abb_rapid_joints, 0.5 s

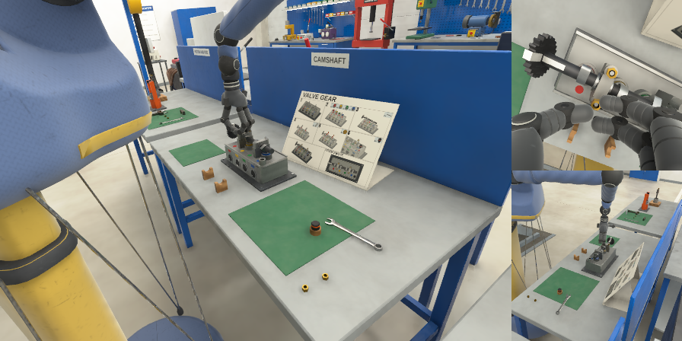R joints 98 25 -124 115 -60 -6 -86, 627 -80 152, 0 0 -100, -13 -99 0, 2, tips 0 -16 158, 15 13 161, -15 4 157. Torso joints 875. Camera -250 -681 539, 75 46 -47, 48 -87 -10
MoveAbsJ [98.1,24.8,-123.6,115.0,-59.7,-5.7,-85.9], vmax, fine, tool0;
g_MoveTo 1.6;
Set_thumb [0.0,-15.9,158.3];
Set_index [15.2,12.6,160.8];
Set_middle [-15.2,3.8,157.3];
Set_torso [875.3];

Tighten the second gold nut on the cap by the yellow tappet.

MoveAbsJ [94.0,26.3,-117.8,114.0,-64.6,-7.6,-30.9], vmax, fine, tool0;
g_MoveTo 0.0;
Set_thumb [0.0,-7.6,155.3];
Set_index [15.2,2.7,156.9];
Set_middle [-15.2,3.6,157.4];
Set_torso [876.3];
